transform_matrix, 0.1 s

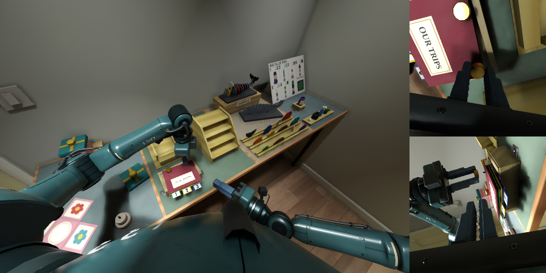R 352 13 106, 48 87 -10, -9 -7 -99, 6. L 443 151 99, -1 1 -100, 99 17 -1, 21. Base. Head 10 45. Camera 109 14 578, 70 12 -71, 17 -98 0
right matrix: 0.872 -0.088 0.482 0.352 -0.488 -0.066 0.871 0.013 -0.045 -0.994 -0.101 0.106; gripper: 0.006
left matrix: -0.167 0.986 -0.010 0.443 0.986 0.167 0.009 0.151 0.010 -0.008 -1.000 0.099; gripper: 0.021
base: 0.000 0.000 0.000
head: 0.175 0.787

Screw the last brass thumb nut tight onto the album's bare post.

right matrix: 0.872 -0.088 0.481 0.352 -0.487 -0.066 0.871 0.013 -0.045 -0.994 -0.101 0.106; gripper: 0.008
left matrix: -0.268 0.963 -0.009 0.441 0.963 0.268 0.007 0.149 0.010 -0.007 -1.000 0.092; gripper: 0.017
